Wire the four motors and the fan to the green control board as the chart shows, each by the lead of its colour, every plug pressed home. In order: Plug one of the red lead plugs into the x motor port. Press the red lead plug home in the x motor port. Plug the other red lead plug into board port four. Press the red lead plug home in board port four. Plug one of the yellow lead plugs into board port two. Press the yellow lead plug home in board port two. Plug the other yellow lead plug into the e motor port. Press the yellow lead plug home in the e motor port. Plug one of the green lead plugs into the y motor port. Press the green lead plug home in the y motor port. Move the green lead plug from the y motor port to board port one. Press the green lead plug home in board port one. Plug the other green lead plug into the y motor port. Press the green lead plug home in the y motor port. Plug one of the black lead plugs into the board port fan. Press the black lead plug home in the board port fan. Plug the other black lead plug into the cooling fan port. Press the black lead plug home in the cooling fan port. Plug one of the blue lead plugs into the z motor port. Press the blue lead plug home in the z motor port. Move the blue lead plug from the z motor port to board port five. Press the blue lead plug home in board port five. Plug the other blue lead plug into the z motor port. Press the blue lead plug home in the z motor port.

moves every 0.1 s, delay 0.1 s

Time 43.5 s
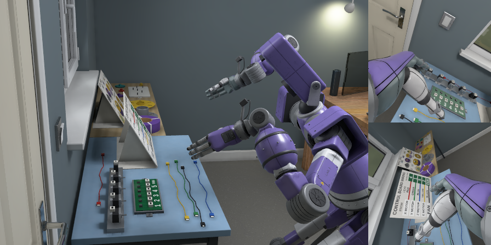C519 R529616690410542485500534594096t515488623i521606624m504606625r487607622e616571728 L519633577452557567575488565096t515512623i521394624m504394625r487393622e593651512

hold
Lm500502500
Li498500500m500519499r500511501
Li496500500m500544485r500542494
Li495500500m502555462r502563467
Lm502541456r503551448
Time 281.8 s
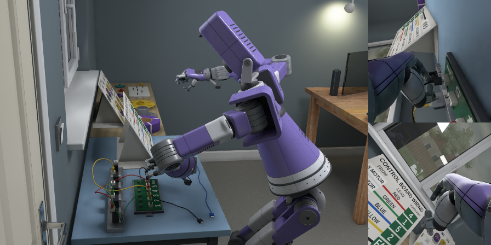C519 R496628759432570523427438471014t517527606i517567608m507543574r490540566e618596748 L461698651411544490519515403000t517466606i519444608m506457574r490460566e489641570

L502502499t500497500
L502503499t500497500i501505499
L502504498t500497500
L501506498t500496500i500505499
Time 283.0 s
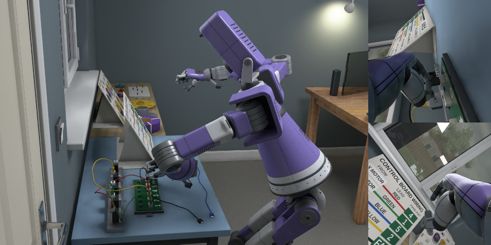C519 R496628759432570523427438471014t517527606i517567608m507543574r490540566e618596748 L462700651410543490518516403000t517460606i519448607m506457572r490460564e489642570

Lm500500497
Lm500500497r500500497
Lm500500497
Lm500500497r500499497
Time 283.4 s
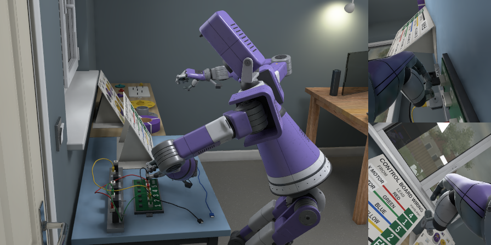C519 R496628759432570523427438471014t517527606i517567608m507543574r490540566e618596748 L462700651410543490518516403000t517460606i519448607m507456568r490460560e489642570

Lm500500497
hold
L501506499t501499498i500502498m500500501r500500501
L500502500t501507501i499493500m500500505r500501506
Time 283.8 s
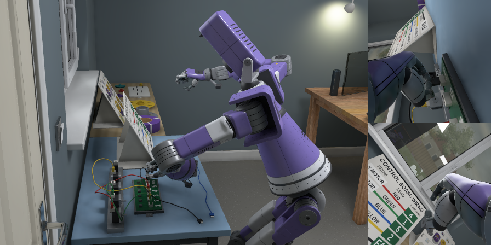C519 R496628759432570523427438471014t517527606i517567608m507543574r490540566e618596748 L462700651410543490519516403000t517460606i519448607m507456564r490459557e489642570

L500501500t501512501i498486501m500502506r500500507
Lt501512501i498485501m500500507r500501506
Lt502511501i499491500r500500504
L502500501m500499504
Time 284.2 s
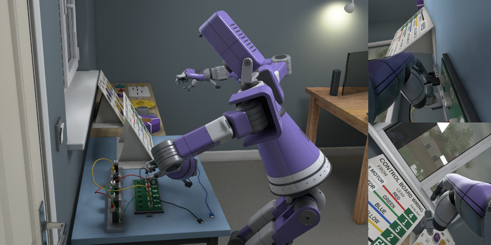C519 R496628759432570523427438471014t517527606i517567608m507543574r490540566e618596748 L462700651411544490519515403011t517471606i517434608m507457572r490460565e489642570

L512494503500500499500t500501500
L523487504500501498500e498498502
L528479504505504496500t499498500e498493494
L526475503510508494500e500488483
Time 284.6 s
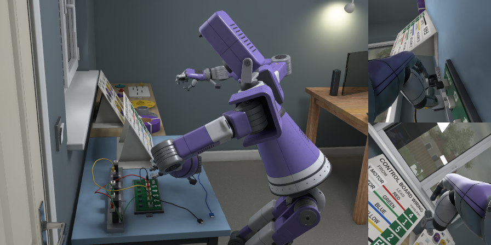C519 R496628759432570523427438471014t517527606i517567608m507543574r490540566e618596748 L468697652412546491518515403015t517474606i517432607m507457575r490460566e489642571

L521477500513510492500
L519482498513510491500
L517487497513511490500
L515490495512512490500
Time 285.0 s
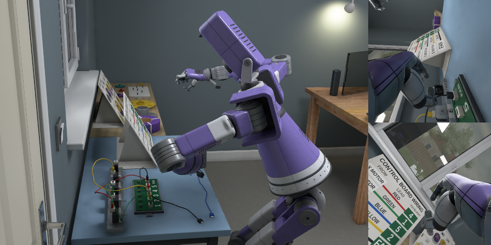C519 R496628759432570523427438471014t517527606i517567608m507543574r490540566e618596748 L476689652417555509508528405014t517473606i517432607m507457575r490460566e490637561

L515493493510513489500
L515494491508514488500e514482468
L514496489506515489500e515481469
L514497487505515489500
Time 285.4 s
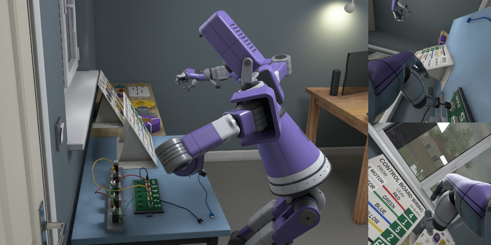C519 R496628759432570523427438471014t517527606i517567608m507543574r490540566e618596748 L484685650432566534496542409014t517473606i517432607m507457575r490460566e494632548

L515500485502516488500
L514501484499516489500
L513503482496516490500
L513503481494516491500
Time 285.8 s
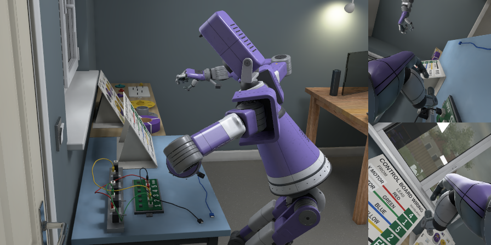C519 R496628759432570523427438471014t517527606i517567608m507543574r490540566e618596748 L491686644453574547483545412014t517473606i517432607m507457575r490460566e502625536

L513504480492516491500
L512505479491516491500
L511506478490516491500
L511506478490515491500
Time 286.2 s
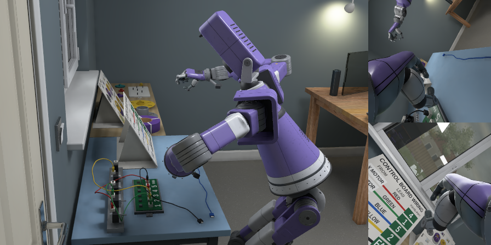C519 R496628759432570523427438471014t517527606i517567608m507543574r490540566e618596748 L496687636470583547470539413014t517473606i517432607m507457575r490460566e508621528

L511506478490514491500
L511507477489514491500
L510508476488513491500
L510509476488513491500
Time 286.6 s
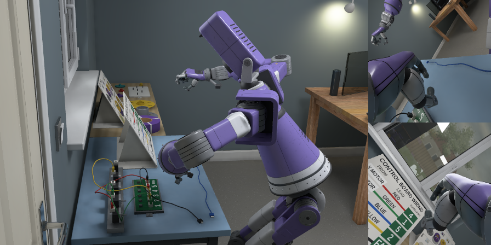C519 R496628759432570523427438471014t517527606i517567608m507543574r490540566e618596748 L502691625492593537454529416014t517473606i517432607m507457575r490460566e510617527

L509509476488513491500
L509509477487513491500e492498506
L509509477486512491500e492502507
L509510477486512491500e491504508
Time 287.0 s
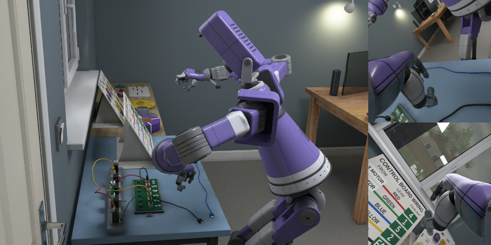C519 R496628759432570523427438471014t517527606i517567608m507543574r490540566e618596748 L507694614509598520442521421014t517473606i517432607m507457575r490460566e508615528

L508510477486512492500e488502511
L507510478486512493500
L507510478485512493500e488503511
L508511478485511493500
